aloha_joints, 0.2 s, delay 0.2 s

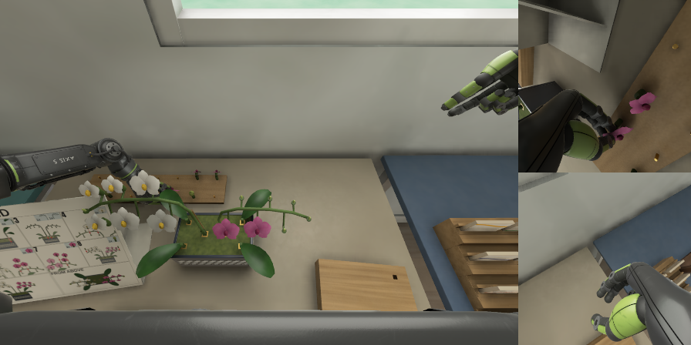R joints 120 75 -95 103 -84 99 -84, 431 -366 435, -2 55 -83, 44 -74 -50, 25, tips 15 27 124, 23 67 125, 6 67 125, -10 40 66, -21 39 60. L joints 77 56 -114 76 -57 59 -15, 463 316 62, 45 -53 -72, 85 0 53, 0, tips 15 -38 124, 24 -53 126, 6 -54 125, -10 -40 63, -21 -39 57. Torso joints 445. Base. Head 0 54. Camera 95 0 684, 58 0 -81, 0 -100 0
[1.347, 0.979, -1.985, 1.319, -0.995, 1.023, -0.270, 0.00, 0.015, -0.038, 0.124, 0.024, -0.053, 0.126, 0.006, -0.054, 0.125, -0.010, -0.040, 0.063, -0.021, -0.039, 0.057, 2.100, 1.307, -1.655, 1.794, -1.469, 1.731, -1.466, 0.26, 0.015, 0.027, 0.124, 0.023, 0.067, 0.125, 0.006, 0.067, 0.125, -0.010, 0.040, 0.066, -0.021, 0.039, 0.060, 0.445, 0.000, 0.000, 0.000, 0.002, 0.948]

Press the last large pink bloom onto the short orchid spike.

[1.384, 1.002, -1.982, 1.357, -1.009, 1.047, -0.241, 0.00, 0.016, -0.041, 0.123, 0.023, -0.050, 0.125, 0.006, -0.052, 0.124, -0.010, -0.041, 0.061, -0.021, -0.040, 0.056, 2.100, 1.308, -1.655, 1.795, -1.469, 1.731, -1.466, 0.26, 0.015, 0.027, 0.124, 0.023, 0.067, 0.125, 0.006, 0.066, 0.125, -0.010, 0.041, 0.066, -0.021, 0.039, 0.059, 0.445, 0.000, 0.000, 0.000, 0.002, 0.948]
